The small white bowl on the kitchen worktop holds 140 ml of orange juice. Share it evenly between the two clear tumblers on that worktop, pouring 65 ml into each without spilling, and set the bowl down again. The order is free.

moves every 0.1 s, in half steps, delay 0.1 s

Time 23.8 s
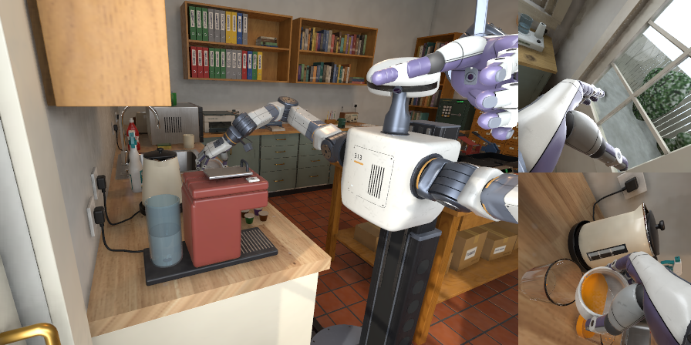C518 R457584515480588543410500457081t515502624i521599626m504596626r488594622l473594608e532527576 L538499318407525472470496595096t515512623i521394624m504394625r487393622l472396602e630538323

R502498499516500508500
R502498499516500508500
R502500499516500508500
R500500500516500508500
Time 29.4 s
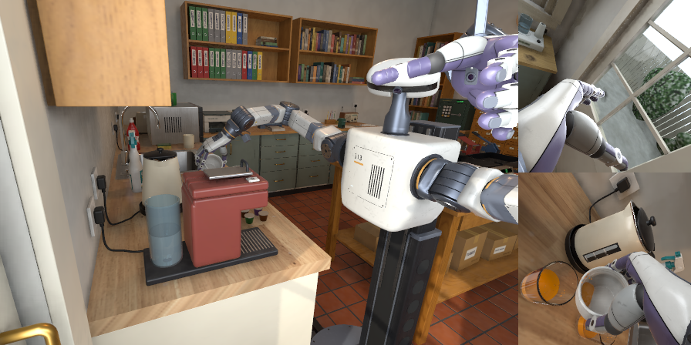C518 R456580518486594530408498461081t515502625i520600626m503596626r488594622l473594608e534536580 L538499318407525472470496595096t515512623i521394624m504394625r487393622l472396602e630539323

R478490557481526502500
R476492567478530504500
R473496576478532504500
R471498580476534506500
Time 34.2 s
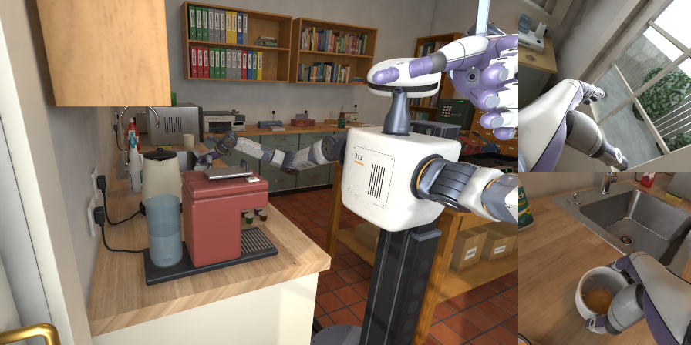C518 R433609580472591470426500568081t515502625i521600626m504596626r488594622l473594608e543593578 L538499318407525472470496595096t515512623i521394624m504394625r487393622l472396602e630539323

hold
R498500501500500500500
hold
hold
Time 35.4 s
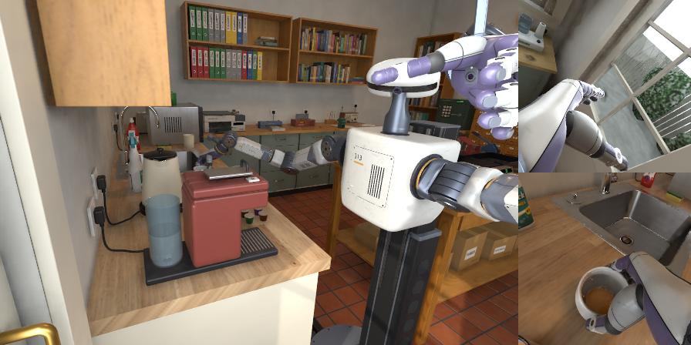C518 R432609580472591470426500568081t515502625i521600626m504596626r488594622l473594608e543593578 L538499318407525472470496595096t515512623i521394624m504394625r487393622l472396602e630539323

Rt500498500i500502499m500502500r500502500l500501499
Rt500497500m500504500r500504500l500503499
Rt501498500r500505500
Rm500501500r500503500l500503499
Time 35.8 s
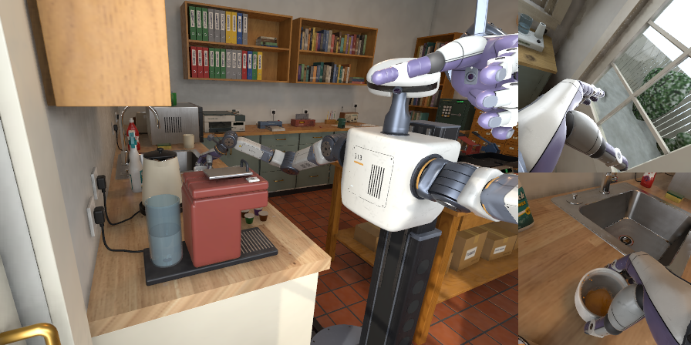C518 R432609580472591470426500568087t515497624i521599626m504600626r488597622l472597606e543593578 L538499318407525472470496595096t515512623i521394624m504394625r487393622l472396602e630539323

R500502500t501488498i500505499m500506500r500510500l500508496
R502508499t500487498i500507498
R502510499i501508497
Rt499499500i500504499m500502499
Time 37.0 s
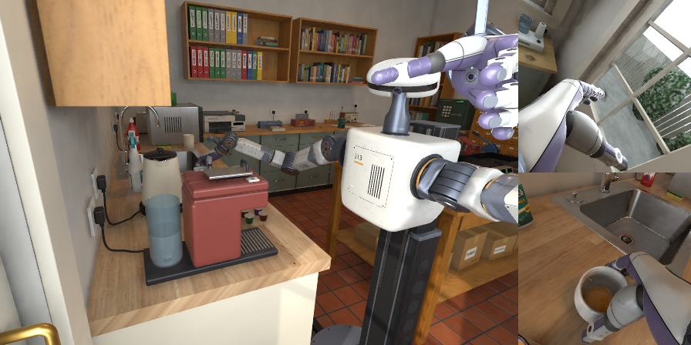C518 R433609580472591470426500568096t515488623i521605625m504606625r487607622l472604602e544594578 L538499318407525472470496595096t515512623i521394624m504394625r487393622l472396602e630539323

R508474507
R513458513
R515438516
R515420516
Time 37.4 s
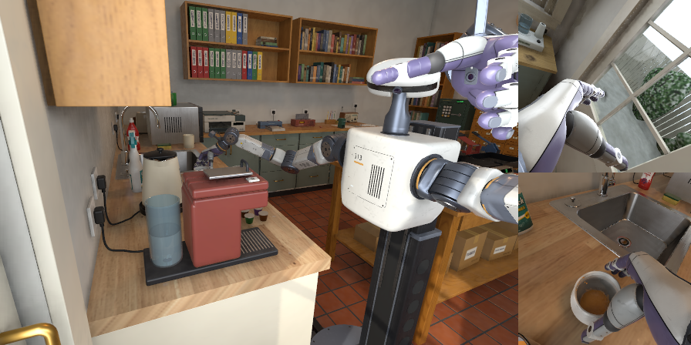C518 R435602583472591470426500568096t515488623i521605625m504606625r487607622l472604602e544591580 L538499318407525472470496595096t515512623i521394624m504394625r487393622l472396602e630539323

R511404511e484456512
R508394507e479446512
R504396505e480438513
R501414502e483442511
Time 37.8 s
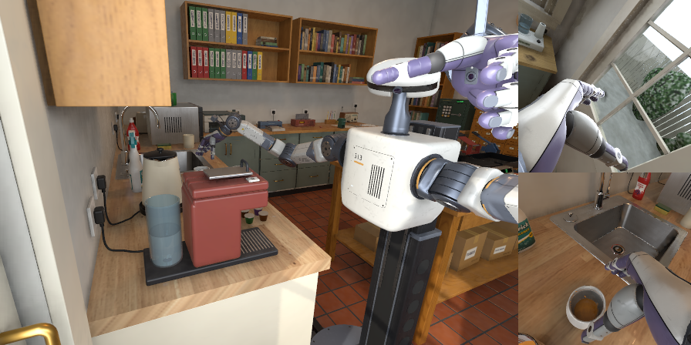C518 R436582584471591470426500568096t515488623i521605625m504606625r487607622l472604602e541581582 L538499318407525472470496595096t515512623i521394624m504394625r487393622l472396602e630539323

R501440502e488458507
R501470502
hold
R498500501
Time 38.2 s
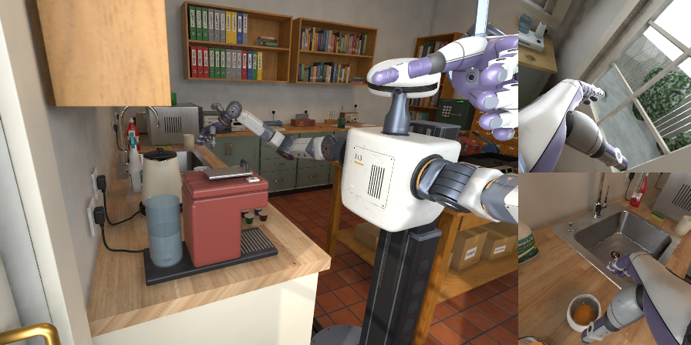C518 R437574585472591470426500568096t515488623i521605625m504606625r487607622l472604602e539576583 L538499318407525472470496595096t515512623i521394624m504394625r487393622l472396602e630539323

hold
hold
hold
hold
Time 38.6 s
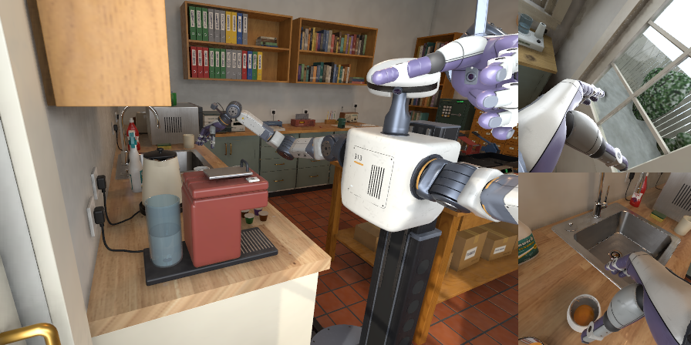C518 R437574585472591470426500568096t515488623i521605625m504606625r487607622l472604602e539575583 L538499318407525472470496595096t515512623i521394624m504394625r487393622l472396602e630539323

hold
hold
hold
hold
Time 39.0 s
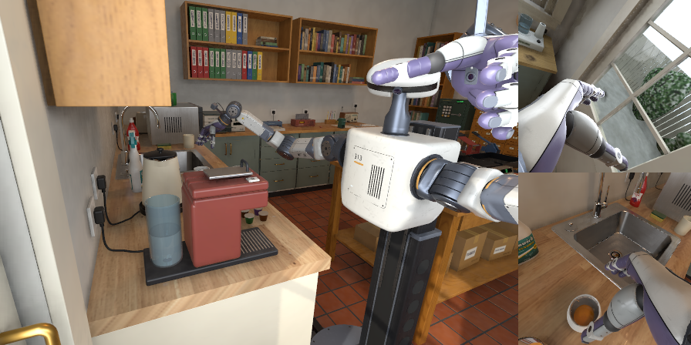C518 R437574585472591470426500568096t515488623i521605625m504606625r487607622l472604602e539575583 L538499318407525472470496595096t515512623i521394624m504394625r487393622l472396602e630539323

hold
hold
hold
hold
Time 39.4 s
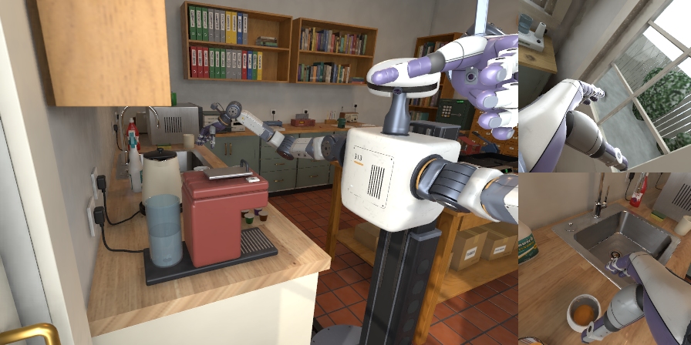C518 R437574585472591470426500568096t515488623i521605625m504606625r487607622l472604602e539575583 L538499318407525472470496595096t515512623i521394624m504394625r487393622l472396602e630539323

hold
hold
hold
hold
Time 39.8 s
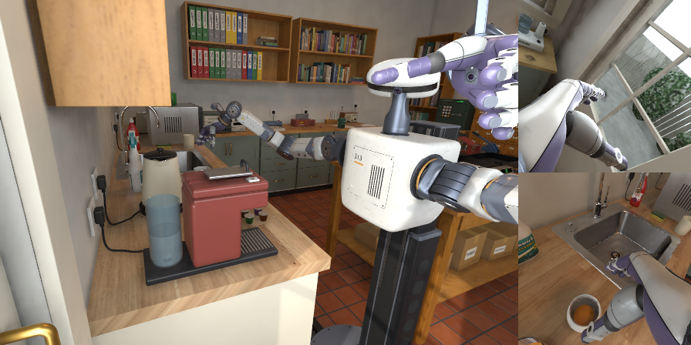C518 R437574585472591470426500568096t515488623i521605625m504606625r487607622l472604602e539575583 L538499318407525472470496595096t515512623i521394624m504394625r487393622l472396602e630539323

hold
hold
hold
hold
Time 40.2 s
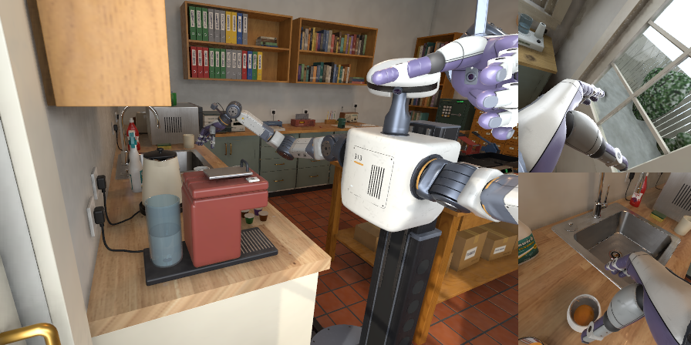C518 R437574585472591470426500568096t515488623i521605625m504606625r487607622l472604602e539575583 L538499318407525472470496595096t515512623i521394624m504394625r487393622l472396602e630539323

hold
hold
hold
hold
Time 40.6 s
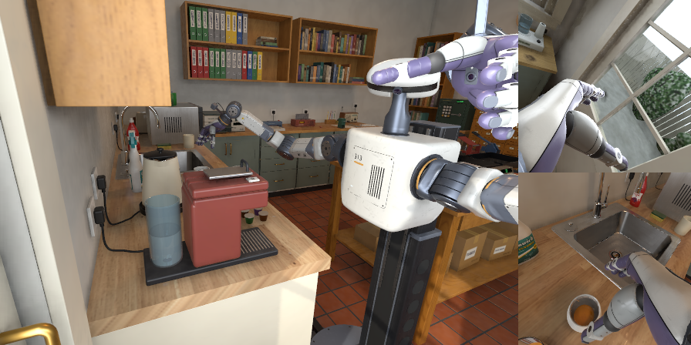C518 R437574585472591470426500568096t515488623i521605625m504606625r487607622l472604602e539575583 L538499318407525472470496595096t515512623i521394624m504394625r487393622l472396602e630539323

hold
hold
hold
hold
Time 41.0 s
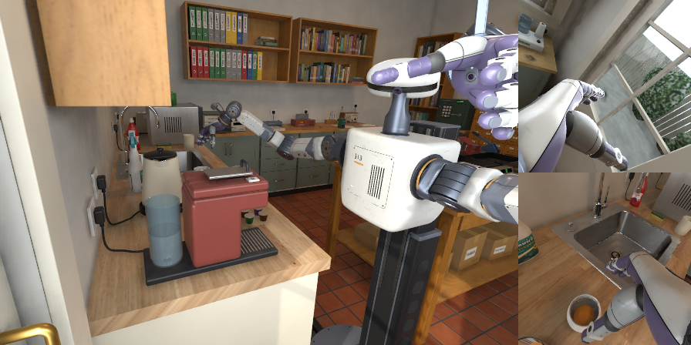C518 R437574585472591470426500568096t515488623i521605625m504606625r487607622l472604602e539575583 L538499318407525472470496595096t515512623i521394624m504394625r487393622l472396602e630539323

hold
hold
hold
hold
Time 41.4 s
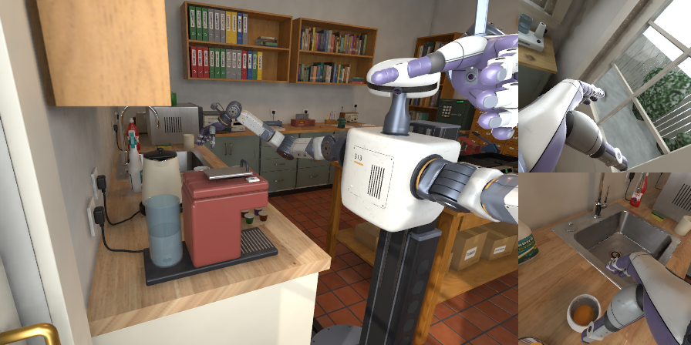C518 R437574585472591470426500568096t515488623i521605625m504606625r487607622l472604602e539575583 L538499318407525472470496595096t515512623i521394624m504394625r487393622l472396602e630539323

hold
hold
hold
hold
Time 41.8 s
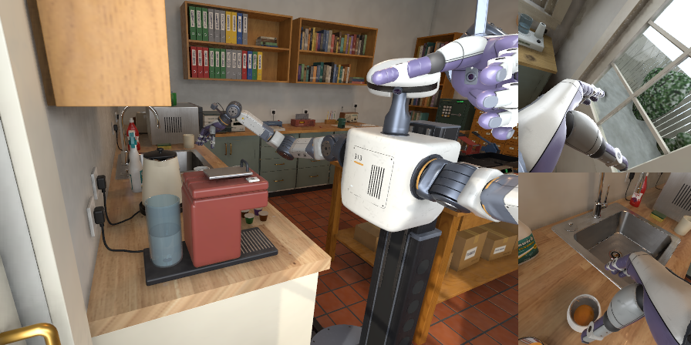C518 R437574585472591470426500568096t515488623i521605625m504606625r487607622l472604602e539575583 L538499318407525472470496595096t515512623i521394624m504394625r487393622l472396602e630539323

hold
hold
hold
hold
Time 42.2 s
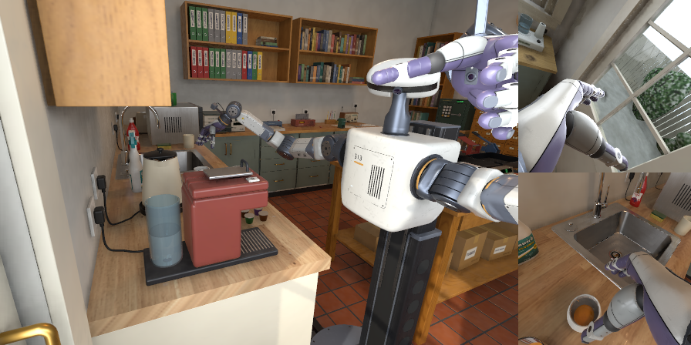C518 R437574585472591470426500568096t515488623i521605625m504606625r487607622l472604602e539575583 L538499318407525472470496595096t515512623i521394624m504394625r487393622l472396602e630539323

hold
hold
hold
hold
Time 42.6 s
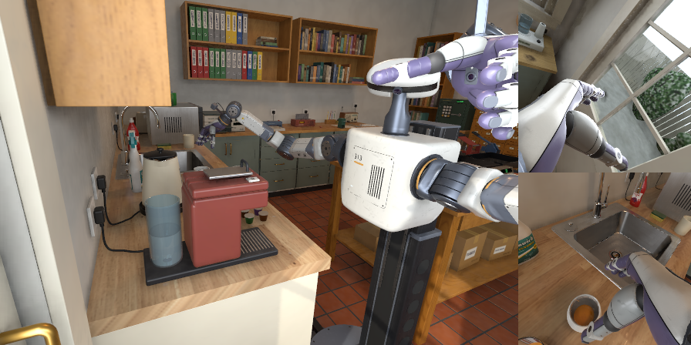C518 R437574585472591470426500568096t515488623i521605625m504606625r487607622l472604602e539575583 L538499318407525472470496595096t515512623i521394624m504394625r487393622l472396602e630539323

done
